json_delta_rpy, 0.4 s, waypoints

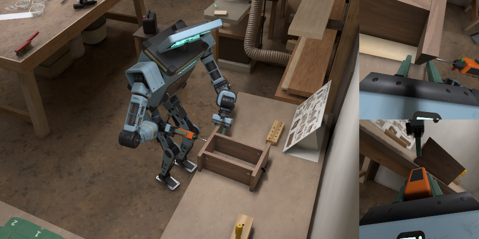R 291 -184 789, 98 20 2, 12 -66 74, 42. L 476 -118 828, 13 -60 -79, -98 -21 0, 40. Base. Camera 1287 -1331 2312, -49 54 -68, 77 64 -5

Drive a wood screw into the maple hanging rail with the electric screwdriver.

{"right": {"position": {"x": 10.2, "y": 6.4, "z": 54.8}, "rotation": {"roll": 4.9, "pitch": -11.9, "yaw": -1.0}, "grip": 0.29}, "left": {"position": {"x": -6.1, "y": 27.6, "z": 41.7}, "rotation": {"roll": 0.1, "pitch": 0.0, "yaw": -0.1}}, "base": {"forward": -0.1, "left": 0.0, "turn_left": 0.0}}
